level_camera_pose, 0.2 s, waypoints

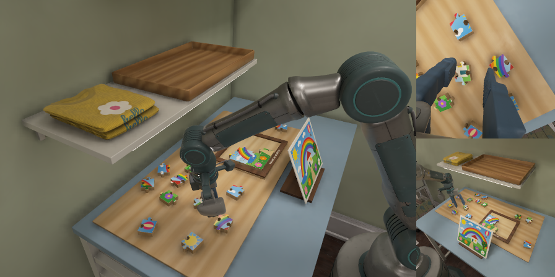R 11 616 602, 17 97 18, 13 16 -98, 57. Base. Camera 694, -1 54 84, 100 1 0
R503654400517597518513516402057 B500500500

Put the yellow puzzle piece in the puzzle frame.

R497656388524593527549513414057
